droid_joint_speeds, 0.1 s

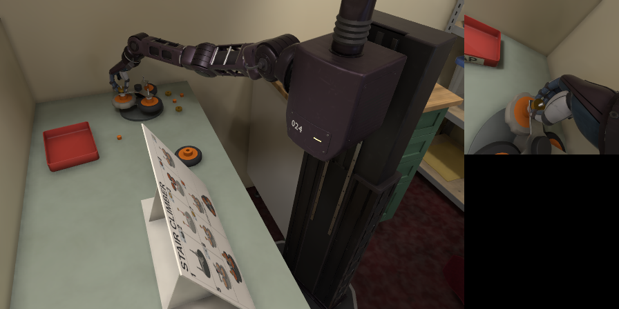R joints -3 65 43 42 51 -58 -12, 266 -756 103, 0 1 -100, 64 -77 -1, 18, tips 16 25 104, 21 56 105, 4 55 104, -8 34 49, -18 33 44. Torso joints 707. Base. Camera 629 371 746, -47 -60 -65, -80 61 2

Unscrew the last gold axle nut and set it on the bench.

[0.13, 0.06, -0.14, -0.15, 0.08, 0.01, -0.22, 0.95, 0.009, -0.102, 0.030, 0.019, 0.059, 0.010, -0.011, 0.030, 0.010, 0.000, 0.000, 0.021, -0.001, -0.007, 0.020, -0.001, 0.000, 0.000, 0.00]
